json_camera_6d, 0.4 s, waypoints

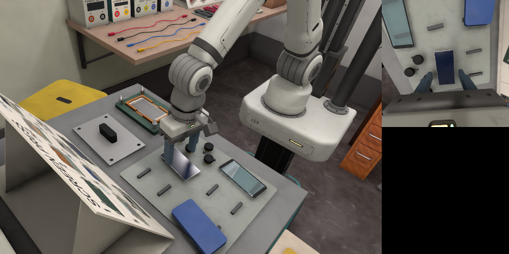R -26 65 695, -11 76 64, -76 35 -55, 64. Camera 544, 11 -77 -63
{"arm": {"position": [-0.026, 0.065, 0.695], "rotation": [0.644, 0.545, -0.536, -0.756, 0.351, -0.552], "gripper": 0.064}}

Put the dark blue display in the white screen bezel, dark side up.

{"arm": {"position": [-0.029, 0.087, 0.711], "rotation": [0.645, 0.543, -0.537, -0.756, 0.351, -0.553], "gripper": 0.064}}
